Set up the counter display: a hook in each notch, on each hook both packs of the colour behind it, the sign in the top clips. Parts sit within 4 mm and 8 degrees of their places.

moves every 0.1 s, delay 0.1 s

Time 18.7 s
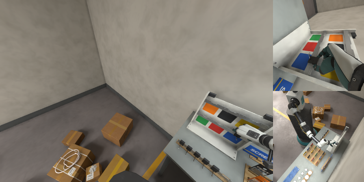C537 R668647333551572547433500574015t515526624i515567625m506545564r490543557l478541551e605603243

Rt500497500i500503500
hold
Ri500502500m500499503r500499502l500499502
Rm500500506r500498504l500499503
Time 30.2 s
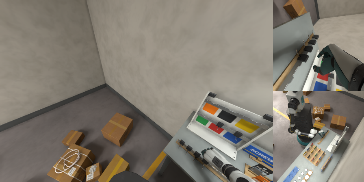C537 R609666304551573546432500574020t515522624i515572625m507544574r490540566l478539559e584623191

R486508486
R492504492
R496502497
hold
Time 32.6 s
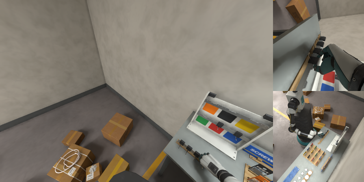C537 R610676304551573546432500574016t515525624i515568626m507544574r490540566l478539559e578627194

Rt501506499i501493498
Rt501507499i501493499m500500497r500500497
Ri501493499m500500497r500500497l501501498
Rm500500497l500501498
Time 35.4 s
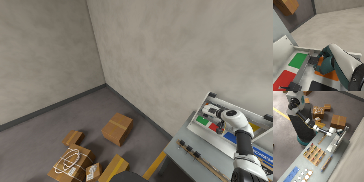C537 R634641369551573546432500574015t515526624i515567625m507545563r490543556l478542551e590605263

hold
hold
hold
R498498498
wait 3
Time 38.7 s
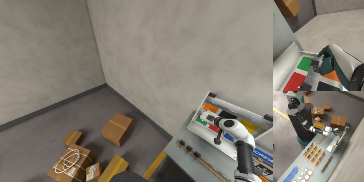C537 R623646353551572547432500574022t515522624i515572625m507544571r490541562l479540557e585621244

R473521456l500500502
R473521456m500500502r500500502
R473521456m500500501
R472521456499500500500
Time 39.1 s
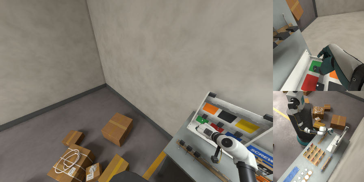C537 R612656335551572547433500574021t515522624i515572625m506543574r490540566l478540559e581629224

R473521457
R473521457l500499501
R475520460
R478517466
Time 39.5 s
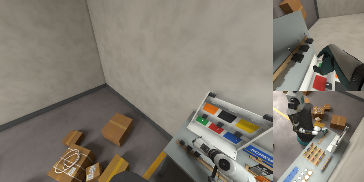C537 R603664320551573546433500574021t515522624i515572625m506543574r490541566l478539559e577630209

R484512474l501500500
R489508482
R493505490
R496502496
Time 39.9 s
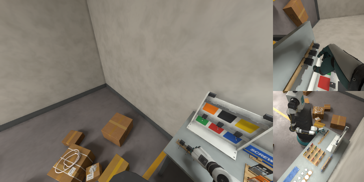C537 R597669310551573546433500574021t515522624i515572625m506543574r490541566l479539560e573630196

hold
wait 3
R500500501
R500500502
hold
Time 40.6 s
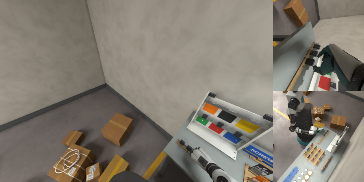C537 R596669309551573546433500574021t515522624i515572625m506543574r490541566l479539560e573629195

hold
hold
R503504504
R506509507
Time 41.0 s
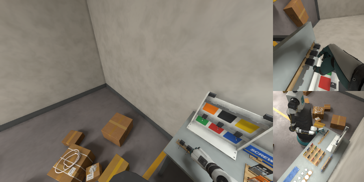C537 R597670310551573546433500574021t515522624i515572625m506543574r490541566l479539560e573630196

R508513509
R508513509
R507510508
R504506505500500500500t501505500i500495500
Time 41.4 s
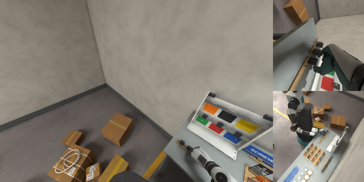C537 R600675313551573546433500574021t515522624i515572625m506543574r490541566l479539560e572631200

R501502502
R500499501i500495500
Rt501500500i500498500
Rt501506499i501493499m500500499r500500499l500500499
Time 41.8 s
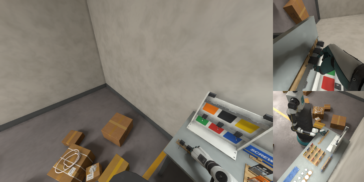C537 R601676314550573546433500574016t515525624i515568626m506543574r490541566l479539560e572632202

R499499500t501511497i502488497m500500497r500500497l500500497
Rt501507499i501493498l501500497
Rt501508499i501492498m500500497r500500497
Rt501507499m500500497r500500497l501501497
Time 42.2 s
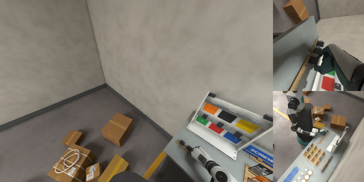C537 R601676314551573546433500574014t515526624i515567625m506544571r490540563l479539557e572632202

Rm500500497
R499494500m500500497r500500497l500500498
R499484500m500500497r500500497l500500498
R502471504
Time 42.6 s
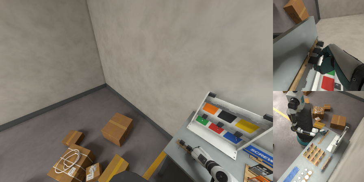C537 R601675314551573546433500574014t515526624i515567625m506544567r490540560l479540554e572632202

R505459511m500500497r500501498
R511454521m500501498l500501499
R516456530
R519459535m500501499r499501499
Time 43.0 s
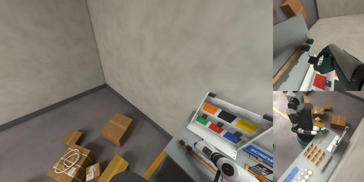C537 R605659319551573546433500574014t515526624i515567625m506544564r490541558l479540552e579629205

R520459537
R521459537
R521458536
R520459535
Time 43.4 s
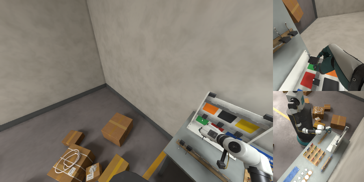C537 R613643334550573546433500574015t515526624i515567625m506545564r490542557l479541552e586626222

R520459536
R520459536
R519459536
R520458535
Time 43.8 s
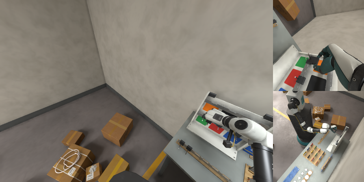C537 R623625351550573546432500574015t515526624i515567625m506545564r490542557l479541552e592615245

R519458535t501510498i501491498r500501499l500501499
R518461532t501511497i501489497
R515466528t501513497i501487497m500500499
R512474521t501514496i502486496r500501499
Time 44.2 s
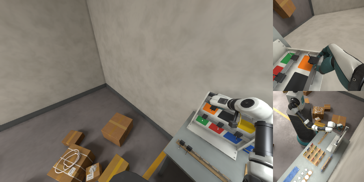C537 R631611363550573546432500574014t515527624i515567625m506545564r490542557l478542551e594605258

R508479515t501516496i502484496
R504487509t501514496i502486496
Rt500508498i501491498
R499497500t500507498i501493498
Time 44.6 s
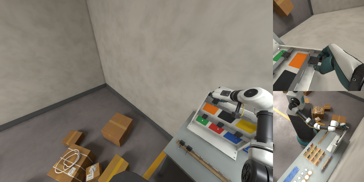C537 R634604369550573546432500574014t515527624i515567625m506545563r490543556l478542551e595595266

Rm500500501
hold
Rr500500501
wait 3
R498498498
hold
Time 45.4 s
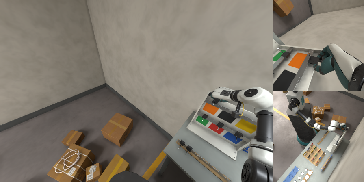C537 R634604369550573546433500574014t515526624i515567625m506545563r490543557l478542551e595595266

hold
R498498499
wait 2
R499503500
R500507501500500499500
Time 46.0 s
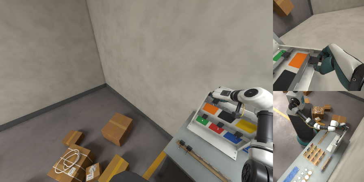C537 R634605369551573546433500574014t515526624i515567625m506545563r490543557l478542551e595595266

R499511501
R498511500
R498510499
R499506499
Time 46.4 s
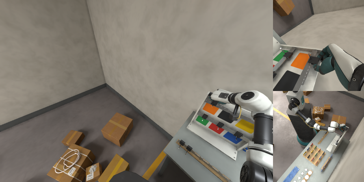C537 R634609369551573546433501574014t515526624i515567625m506545563r490543557l478542551e595597265

hold
R498500499
hold
hold
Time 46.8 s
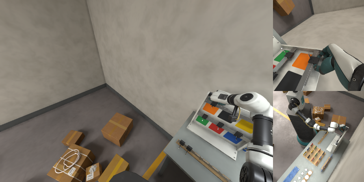C537 R635611369551573546433501574014t515526624i515567625m506545563r490543557l478542551e594597265

hold
R498498500t500504499i501496499
R498497499t501500500i500500501
Rt500498500i500502500
Rt500497500i500503500
hold
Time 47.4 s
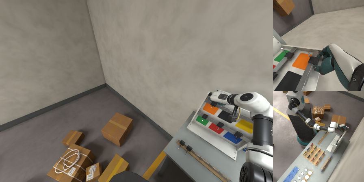C537 R634611369551573546433501574018t514524624i515569625m506545564r490543557l478542551e594597265

hold
hold
R494492495
R489486491
R485485487i500501500m500499504r500498503l500500502
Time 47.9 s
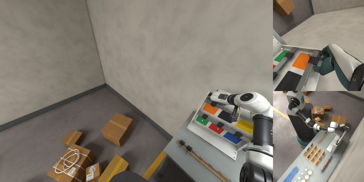C537 R634610368551573546432501574020t514523624i515571625m506545564r490543557l478542551e594598264

R483492485t500499500m500499507r500499504l500499503
R480508481m500499507r500498506
R477523477m500500503l501498505
R475534474m500500502r500499504l500499503
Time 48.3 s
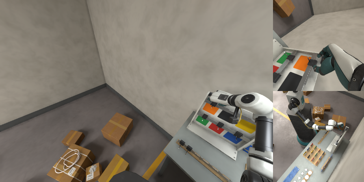C537 R626610361551573546433501574020t514522624i515572625m506543570r490541562l478541554e593607257

R474537472m500500502l500500503
R473538471r500500502l500500502
R473538471m500500502
R473538472m500500502r500500501
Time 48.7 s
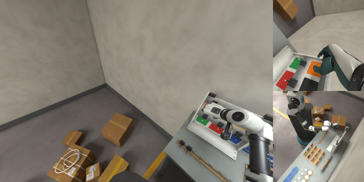C537 R616625350551572546433501574020t514522624i515572625m506543572r490540565l478540558e587620242

R473538472500500501500l501500501
R473538472
R473539472l501499501
R473538472
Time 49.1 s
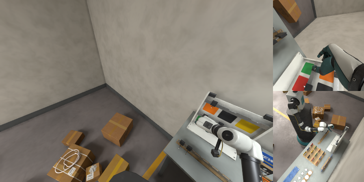C537 R607640340551573546433500574020t514522624i515572625m506543574r490540566l479540559e582627230

R473538471
R473538471
R475536473
R477532477
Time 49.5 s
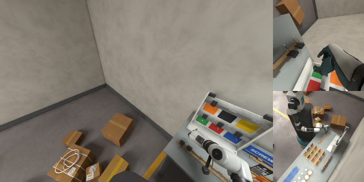C537 R595658327551573546433500574020t514522624i515572625m506543574r490540566l479539560e570634212

R481526481
R486518487
R491512491
R495506496
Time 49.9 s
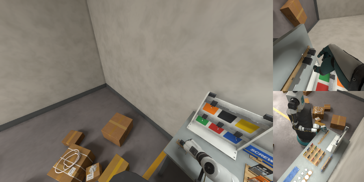C537 R588668320551573546433500574020t514522624i515572625m506543574r490540566l479539560e564635205

R498502499
hold
hold
hold
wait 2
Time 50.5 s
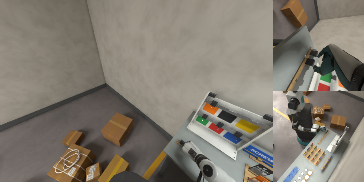C537 R588669319551573546433500574020t514522624i515572625m506543574r490540566l479539560e564635205

R500499502
hold
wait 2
R502504503
R506509507
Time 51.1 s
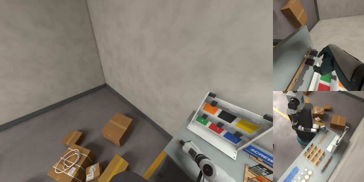C537 R588669319551573546433500574020t514522624i515572625m506543574r490540566l479539560e564635205

R508513509
R509513510
R507511508500499500500
R504506505t501504501i500495500
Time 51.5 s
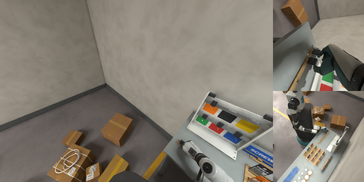C537 R592675323550573546433500574020t514522624i515572625m506543574r490540566l479539560e564636210

R501502502
Rt501504500i500495500
R499499500t501504499i501496499
Rt501509498i501491498m500500498r500500498l500501498
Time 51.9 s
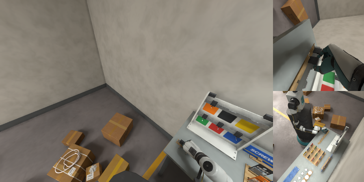C537 R592676323550573547432500573016t515525625i515568626m506543574r490540566l479539560e564636211

Rt501510498i501491498m500500497r500500497l500500497
Rt501507498i501493498m500500497
Rt501507498m500500497r500500497l501500497
Rm500500497r500500497
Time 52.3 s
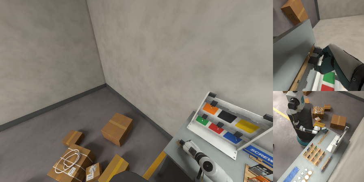C537 R592676323550573547432500573014t515526624i515567625m506543571r490540563l479539557e564636211

Ri501493499m500500497l501501498
R499493500t501507499m500500497r500500497l500500498
R499483500
R503470503m500500497r500501497l500501498
